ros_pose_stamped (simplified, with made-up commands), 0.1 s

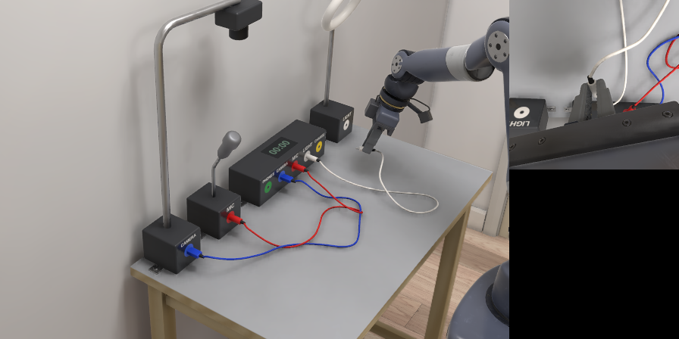R 532 -184 83, 28 16 -95, -47 88 1, 10. Base. Camera -121 1221 996, 48 -69 -54, -81 -58 2
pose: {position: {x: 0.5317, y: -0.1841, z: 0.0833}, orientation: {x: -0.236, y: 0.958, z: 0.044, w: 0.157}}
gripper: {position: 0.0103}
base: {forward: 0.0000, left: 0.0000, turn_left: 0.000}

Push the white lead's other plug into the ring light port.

pose: {position: {x: 0.5572, y: -0.2319, z: 0.0757}, orientation: {x: -0.148, y: 0.975, z: 0.028, w: 0.164}}
gripper: {position: 0.0003}
